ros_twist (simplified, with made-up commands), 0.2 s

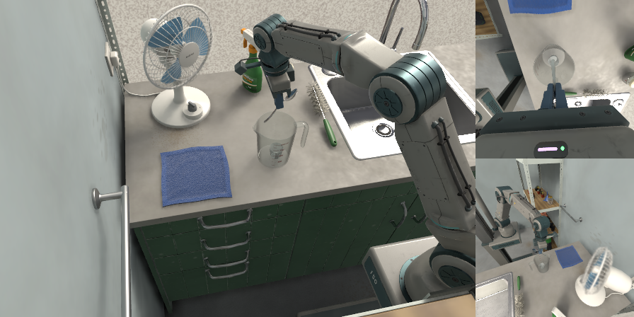R 314 -515 233, -16 -1 -99, 0 -100 1, 4. Camera 581 238 948, -13 -62 -77, -98 19 0

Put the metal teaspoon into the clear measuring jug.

twist: {linear: {x: 0.012, y: 0.000, z: -0.076}, angular: {x: 0.00, y: 0.21, z: 0.00}}
gripper: {position: 0.000}
